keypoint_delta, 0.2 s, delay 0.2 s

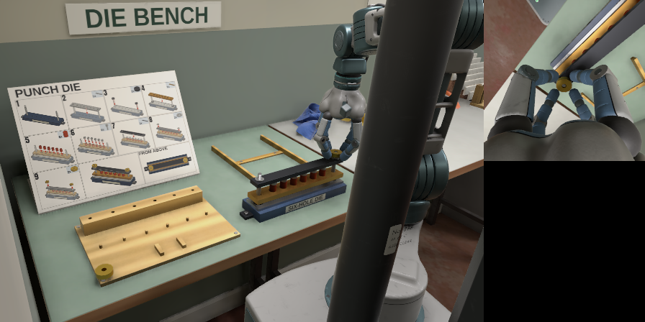R 248 406 897, 0 100 1, -55 -1 84, 35, tips 0 -27 157, 27 0 157, 0 27 158, -27 0 157. Base. Camera 514, 2 44 90, 100 -4 0

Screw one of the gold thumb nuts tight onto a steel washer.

R500500500525500543476500458t500501500i500500500m500500500r500500500 B500500500
